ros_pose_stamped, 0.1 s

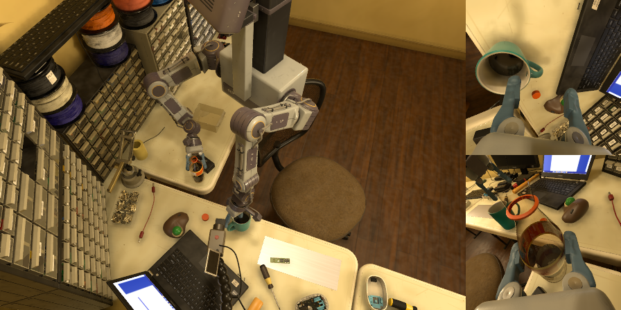R 343 -48 133, 57 73 -37, 79 -62 0, 58. L 404 234 142, 33 0 -94, 94 -8 33, 65. Base. Camera 683 548 1282, -36 -39 -85, -70 71 -2
right_pose: {position: {x: 0.3427, y: -0.0483, z: 0.1328}, orientation: {x: -0.745, y: -0.363, z: -0.504, w: 0.243}}
right_gripper: {position: 0.0580}
left_pose: {position: {x: 0.4038, y: 0.2342, z: 0.1416}, orientation: {x: 0.726, y: 0.667, z: 0.123, w: 0.114}}
left_gripper: {position: 0.0650}
base: {forward: 0.0000, left: 0.0000, turn_left: 0.000}

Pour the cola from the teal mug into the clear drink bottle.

right_pose: {position: {x: 0.3429, y: -0.0484, z: 0.1331}, orientation: {x: -0.745, y: -0.363, z: -0.504, w: 0.243}}
right_gripper: {position: 0.0523}
left_pose: {position: {x: 0.4053, y: 0.2314, z: 0.1211}, orientation: {x: 0.729, y: 0.673, z: 0.092, w: 0.085}}
